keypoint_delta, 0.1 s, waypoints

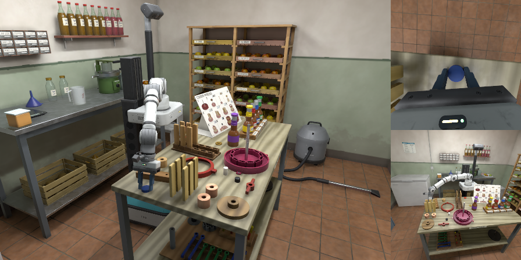R -220 629 947, -7 96 -26, -96 0 28, 40. Base. Camera 647, 0 35 93, 100 0 0

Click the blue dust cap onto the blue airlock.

R510480510493500502507500498 B500500500
